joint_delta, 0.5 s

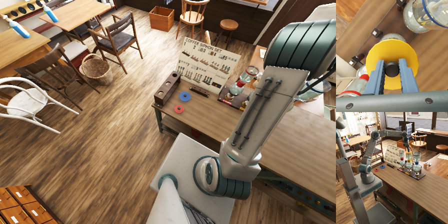R joints -21 36 -48 78 23 67 20, 649 -106 1114, 15 -13 -98, -70 -71 -1, 21. Torso joints 529. Base. Camera -22 183 1520, 39 23 -89, 52 -86 0

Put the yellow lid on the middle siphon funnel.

R502503503505502492498515 B500500500
